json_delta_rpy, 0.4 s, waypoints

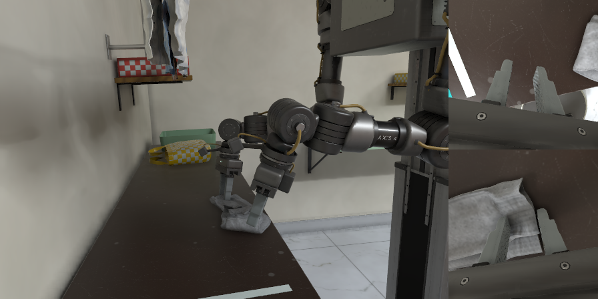R 466 -194 816, 16 11 -98, 19 -98 -8, 36. L 458 167 897, 30 -16 -94, -45 -89 0, 28. Base. Camera 605 752 1162, -15 -97 -20, -99 16 -4

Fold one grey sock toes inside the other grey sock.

{"right": {"position": {"x": 0.1, "y": 1.4, "z": -2.6}, "rotation": {"roll": 0.0, "pitch": 0.4, "yaw": -0.1}, "grip": 0.29}, "left": {"position": {"x": 0.8, "y": 0.3, "z": -0.6}}, "base": {"forward": 0.1, "left": 0.0, "turn_left": 0.0}}
